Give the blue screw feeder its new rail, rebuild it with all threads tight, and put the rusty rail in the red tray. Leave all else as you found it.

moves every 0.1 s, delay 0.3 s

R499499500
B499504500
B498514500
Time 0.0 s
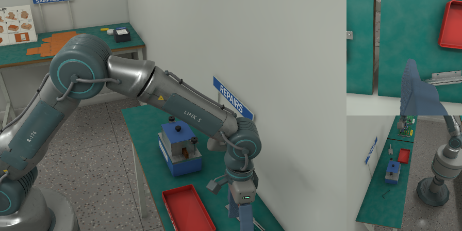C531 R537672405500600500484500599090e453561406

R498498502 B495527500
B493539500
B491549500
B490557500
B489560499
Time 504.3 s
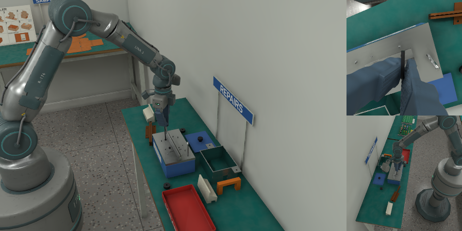C531 R483683533498600501535500594003e421559493

hold
hold
R499498498499493500500
R498498498499486500500
R498498498499484500500
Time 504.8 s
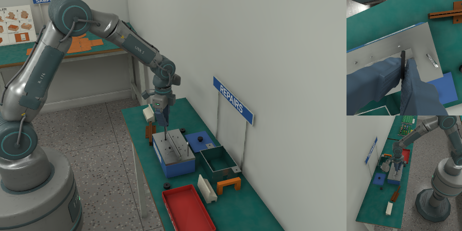C531 R483683533498600501531500595003e421558493

R499498497499486500500
R499497498500490500500
R499496499500494500500
R499494499
R500493499500499500500
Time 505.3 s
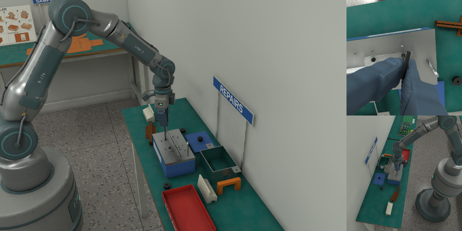C531 R483683533498600500508501600002e421558493

R500491499
R499490499
R499493499
hold
hold
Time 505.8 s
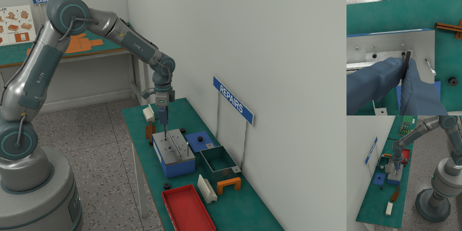C531 R483679533498600499505501600002e420557492

hold
R499478499
R498459502500503500500
R494459511500516500500
R492473521500528500500
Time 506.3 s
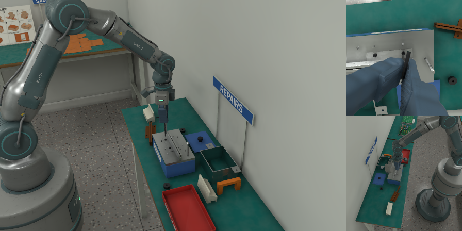C531 R483676533498600499505501600002e418556491

R492486526500534500500
R491494527500535500500
R490497527500535500500
R490499526500535500500
R491501526501536500500
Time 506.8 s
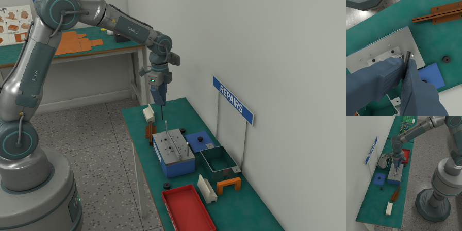C531 R479663546498600500558501582002e413554493

R491504526501536499500
R491510527500535499500
R490518526500534500500
R492531521500528500500
R495543514501521500500
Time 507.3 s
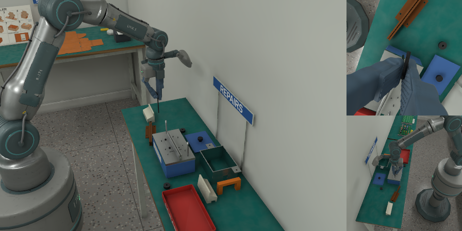C531 R475666560499600501594501534002e414557501

R496550507501511500500
R498551501
R499549498
R499544498
R499526499
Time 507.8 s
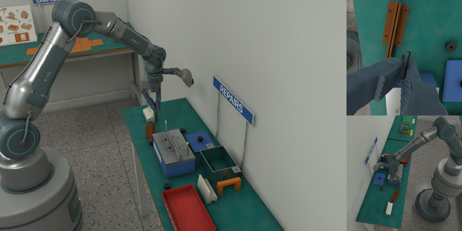C531 R473690567499600501600501502002e420567511

R499507499
hold
hold
hold
R500500499
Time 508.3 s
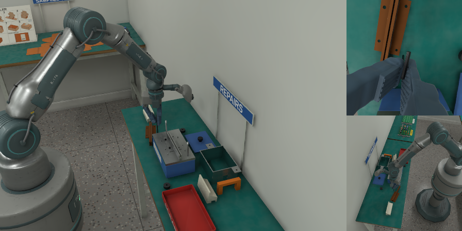C531 R473702567499600502600501502002e424573515

R499501499
R499501499
R499501499
R499502499
R499502499
R499502498
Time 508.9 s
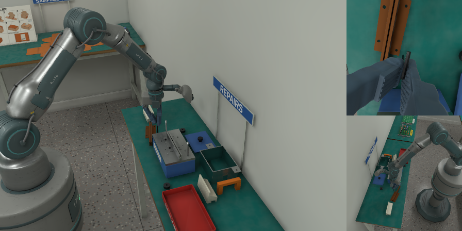C531 R473703567499600502600501502003e424574516

R500501498
R499498499
hold
hold
hold
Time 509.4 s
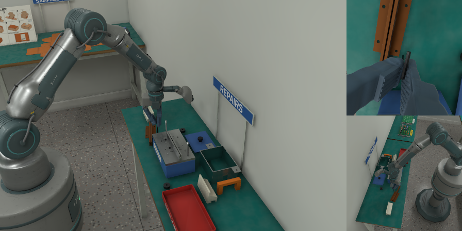C531 R473704567499600502600501502003e425574516

hold
hold
R500500501499501499500
R501500504498501498500
R500500507
R499501509
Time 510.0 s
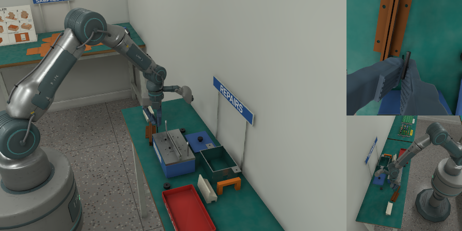C531 R473704567499600501600501502003e424574516

R499502511
R499503513
R499505515
R498507517
R498509517
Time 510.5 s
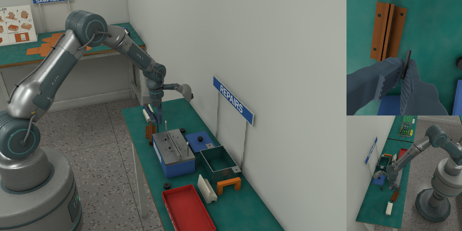C531 R473705573500600499600500501003e424577520

R498510516
R498512514
R499513513
R499513510
R499512508501500500500
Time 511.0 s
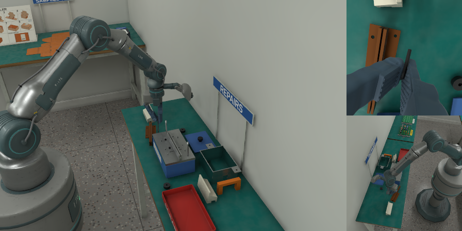C531 R473710581501600499600500501003e425584526

R498511506
R499509504
R499507503
R499506502
R499505501
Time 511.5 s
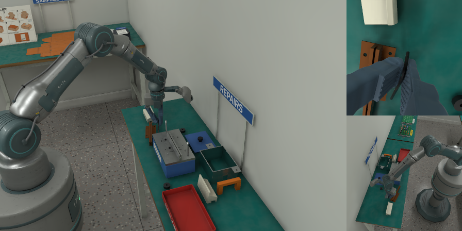C531 R473716586500600499600500501003e426590529

R499504500
hold
hold
hold
R500500499501500500510
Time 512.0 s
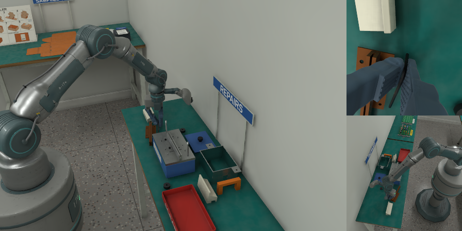C531 R473718587500600499600500501003e426592530

R500500499501500500506
hold
hold
hold
R502497499
R506498499
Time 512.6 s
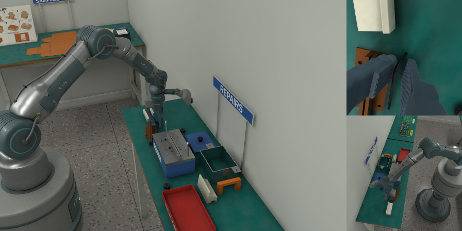C531 R473719587500600500600500501012e427592530

R508499499
R507499499500500500503
R508498500
R510498499500500500506
R511498499
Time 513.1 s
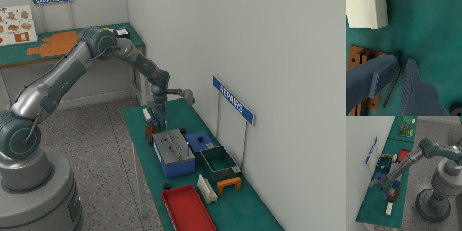C531 R476719587500600500600500501012e428594530

R510498500
R509497499
R508496499
R505496499
R501498499500500500503
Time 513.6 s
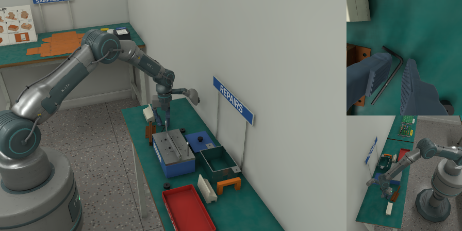C531 R482718587500600500600500501018e431597530

R499498499500500500503
R499498499500500499503
hold
hold
hold
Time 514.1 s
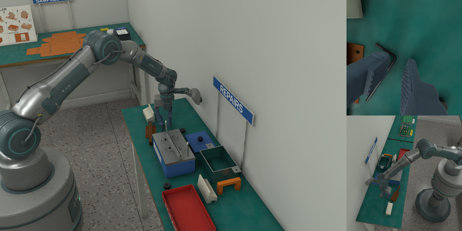C531 R483718587500600500600500501021e432597529

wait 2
R499488499
R498477500500499500500
R493466505500497500500
R487463512500495500503
R478470523500491500503
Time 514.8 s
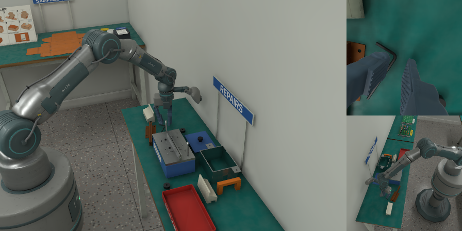C531 R483713587501600500600499502021e430594528

R470482532500488501504
R466490536500486501500
R468493534500486500500
R474505526500489500500
R483518517501493500500
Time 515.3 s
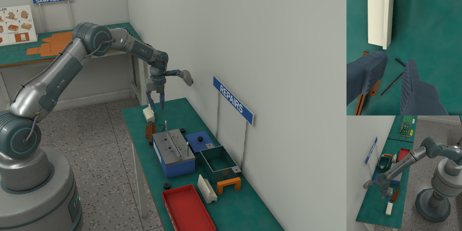C531 R471701601500600500598500520025e422590533

R492516507
R497504501
hold
R499498499500500500500
hold
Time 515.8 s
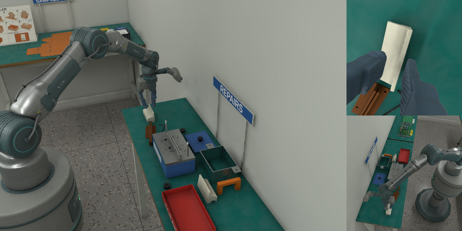C531 R463706610500600500595500531025e418595538

hold
R499507499500499500500
R499515500
R499518500
R499513500501500500485
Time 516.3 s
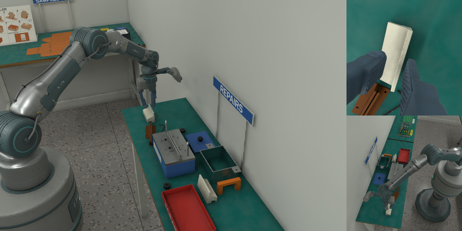C531 R463707610500600500595500532025e419597539

R498507498
R498501498
R498498498
hold
R499498499500500500490
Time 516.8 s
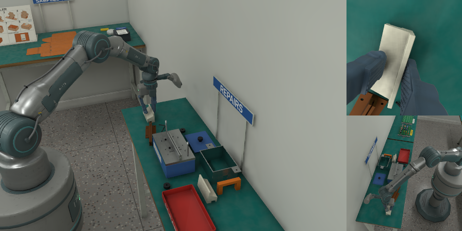C531 R463714610500600500595500532012e419600540

hold
hold
hold
hold
hold
